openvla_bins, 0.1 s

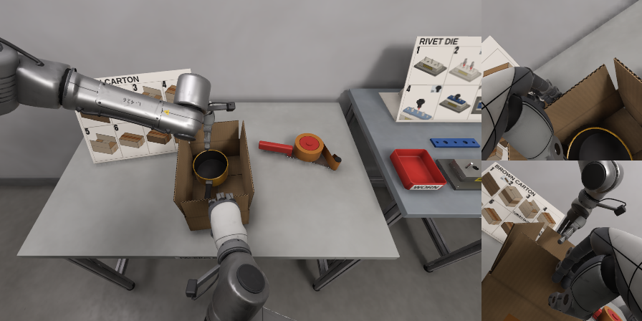R -55 137 604, -11 12 99, -17 -98 10, 14, tips 16 35 134, 24 65 135, 6 65 135, -11 67 132. L -100 -88 761, 1 69 72, 10 71 -69, 104, tips 9 11 133, 24 -113 135, 7 -113 135, -12 -114 131. Base. Head 0 52. Camera 1508, 0 -62 -79

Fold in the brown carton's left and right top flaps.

128 123 132 128 128 128 35 128 128 128 128 128 128 128 128 128 128 128 128 128 132 124 122 128 128 255 128 128 128 128 128 128 128 128 128 128 128 128 128 128 128 128 128
